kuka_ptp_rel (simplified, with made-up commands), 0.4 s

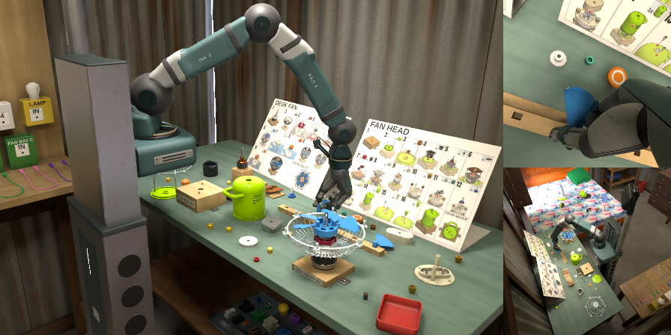R joints 38 52 96 32 -19, 434 -292 61, -57 20 -80, 75 -26 -60, 0, tips 44 35 123, 21 41 116, 5 40 64. Torso joints 713. Base. Camera -470 -1103 615, 58 74 -33, 79 -62 0

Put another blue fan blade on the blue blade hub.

PTP_REL {A1 0.00, A2 -0.44, A3 0.26, A4 0.17, A5 0.00}
